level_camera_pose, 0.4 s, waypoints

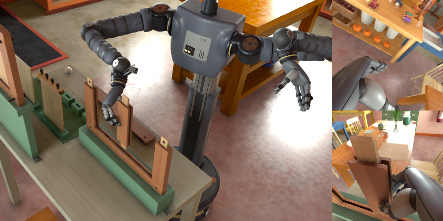R -85 917 989, 43 79 -44, -72 0 -70, 19, tips 16 28 125, 22 62 126, 4 63 125, -13 58 122, -27 59 109. L 488 679 902, -39 55 -74, -92 -31 25, 96, tips 15 12 123, 21 -106 124, 4 -106 125, -13 -107 122, -28 -104 102. Base. Camera 1194, 6 65 76, 100 -10 0
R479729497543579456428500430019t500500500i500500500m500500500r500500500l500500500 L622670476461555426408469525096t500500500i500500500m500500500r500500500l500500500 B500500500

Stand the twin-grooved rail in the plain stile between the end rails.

R478731497543578454428498430005t501521494i498488496m500495498r501494498l500501500
